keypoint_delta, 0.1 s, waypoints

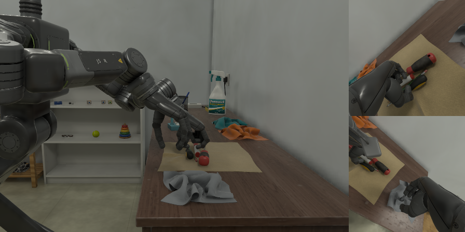R -7 204 706, 0 100 0, 100 0 7, 27, tips 15 26 125, 21 68 125, 4 68 126, -13 68 121, -28 70 109. L 65 287 917, 0 100 0, -100 0 0, 9, tips 17 -30 107, 18 -65 108, 6 -44 74, -10 -40 65, -21 -40 59. Base. Camera 1108, 0 18 98, 100 -1 0

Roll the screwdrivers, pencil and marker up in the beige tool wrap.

R500500500495500499504500499t500500500i500500500m500500500r500499500l500500500 L499471509507501502498501501t500500500i500500500m500500499r500499499l500501501 B500500500
